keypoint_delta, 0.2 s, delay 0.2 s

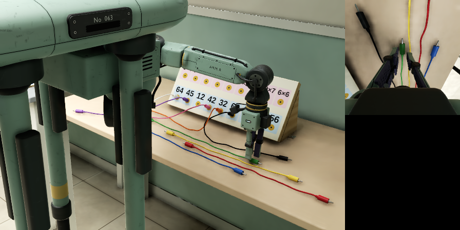R 268 601 1093, 1 100 -1, -63 0 -77, 21. Base. Camera 636, 1 40 92, 100 -3 0

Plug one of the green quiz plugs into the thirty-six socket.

R504512503499500502500501502
